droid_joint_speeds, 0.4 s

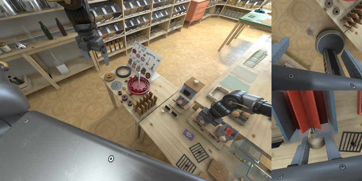R joints 77 40 -112 86 -59 -8 -11, 509 -336 139, 0 0 -100, -53 -85 0, 30. L joints 137 45 -129 112 -75 28 150, 472 361 508, 0 0 -100, 0 -100 0, 110. Torso joints 923. Base. Camera 121 24 830, 57 20 -80, 33 -94 0

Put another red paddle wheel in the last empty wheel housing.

[-0.02, -0.01, 0.00, -0.03, 0.02, 0.00, -0.02, 0.81, 0.00, 0.00, 0.00, 0.00, 0.00, 0.00, 0.00, 0.00, 0.000, 0.000, 0.000, 0.000]
